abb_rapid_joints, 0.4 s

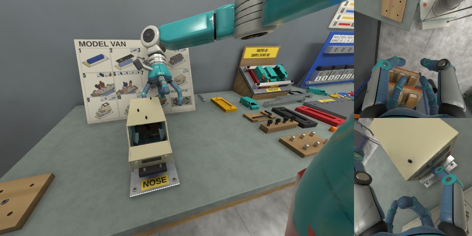R joints 68 49 -71 70 114 -98 59, 443 -255 82, -52 25 -82, 74 -35 -57, 67, tips 0 -98 105, 55 0 125, 0 -17 79, -55 0 123. L joints 117 81 -105 127 -68 75 -80, 353 279 240, 0 0 -100, -78 -62 0, 44, tips 0 29 123, 29 0 123, 0 -28 123, -29 0 123. Torso joints 485. Base. Head -41 32. Camera 144 -58 250, 65 -55 -53, -65 -76 0
T_ROB_R: MoveAbsJ [68.3,49.3,-71.4,70.5,114.3,-97.8,58.9], vmax, fine, tool0;
T_ROB_R: g_MoveTo 67.4;
T_ROB_R: Set_thumb [0.0,-97.8,105.5];
T_ROB_R: Set_index [54.7,0.0,124.9];
T_ROB_R: Set_middle [0.0,-17.0,79.2];
T_ROB_R: Set_ring [-54.7,0.0,123.2];
T_ROB_L: MoveAbsJ [116.5,81.1,-105.3,127.3,-68.4,74.6,-80.3], vmax, fine, tool0;
T_ROB_L: g_MoveTo 43.8;
T_ROB_L: Set_thumb [0.0,28.8,123.1];
T_ROB_L: Set_index [28.8,0.0,123.0];
T_ROB_L: Set_middle [0.0,-28.4,123.0];
T_ROB_L: Set_ring [-28.7,0.0,123.2];
Set_torso [484.9];
Set_base [0.0,0.0,0.0];
Set_head [-40.5,31.9];

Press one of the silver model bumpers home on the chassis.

T_ROB_R: MoveAbsJ [67.7,48.6,-71.6,69.9,113.7,-97.3,58.6], vmax, fine, tool0;
T_ROB_R: g_MoveTo 67.2;
T_ROB_R: Set_thumb [0.0,-97.9,105.3];
T_ROB_R: Set_index [55.9,0.0,123.7];
T_ROB_R: Set_middle [0.0,-16.9,79.3];
T_ROB_R: Set_ring [-55.5,0.0,123.2];
T_ROB_L: MoveAbsJ [116.5,81.1,-105.4,127.3,-68.4,74.6,-80.3], vmax, fine, tool0;
T_ROB_L: g_MoveTo 44.0;
T_ROB_L: Set_thumb [0.0,28.9,123.1];
T_ROB_L: Set_index [29.2,0.0,123.4];
T_ROB_L: Set_middle [0.0,-29.4,123.5];
T_ROB_L: Set_ring [-29.2,0.0,123.4];
